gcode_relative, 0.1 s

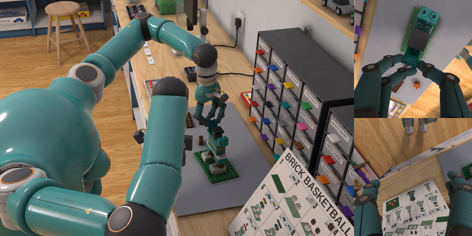R 366 -102 278, 0 1 -100, 9 100 1, 126, tips 0 -75 146, 12 74 147, -12 74 147. L 447 313 163, 9 2 -100, -73 -68 -8, 11, tips 0 15 144, 12 -25 147, -12 0 139. Base. Camera 446 -827 955, -8 82 -57, 100 9 -1

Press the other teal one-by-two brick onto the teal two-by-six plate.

T2 G91 G1 X0.0 Y0.1 Z-1.5 A0.0 B0.0 C0.0 S0.0
